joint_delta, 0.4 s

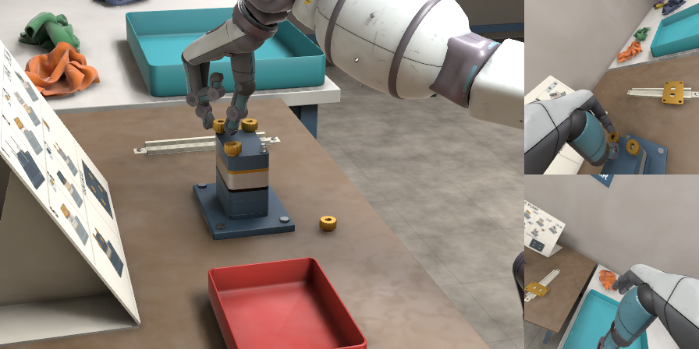R joints 29 106 -4 127 85 -58 42, 545 -429 445, 0 0 -100, 100 0 0, 119, tips 21 -14 152, 30 130 154, 6 130 155. L joints 59 38 -46 101 51 -69 8, 736 123 136, 0 0 -100, -81 59 0, 8, tips 19 -38 153, 23 -77 155, 9 -55 79. Torso joints 524. Camera 837 1342 585, -12 -91 -40, -99 13 1

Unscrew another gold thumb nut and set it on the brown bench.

R499500501500500500500500 L486494505524424480603503t501503500i500498500m500500501
